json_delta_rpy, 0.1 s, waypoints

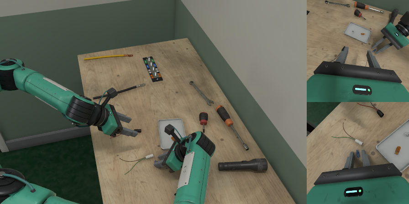R 518 -425 18, -4 65 -76, 100 6 0, 24. L 533 -299 117, 57 -47 -67, -63 -77 0, 60. Camera -75 -743 944, 63 36 -69, 49 -87 -1

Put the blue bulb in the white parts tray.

{"right": {"position": {"x": -0.8, "y": 0.9, "z": -0.7}, "rotation": {"roll": -6.1, "pitch": -0.6, "yaw": 0.0}}, "left": {"position": {"x": 11.9, "y": 24.4, "z": 17.3}, "rotation": {"roll": 0.2, "pitch": 0.0, "yaw": -0.5}}}
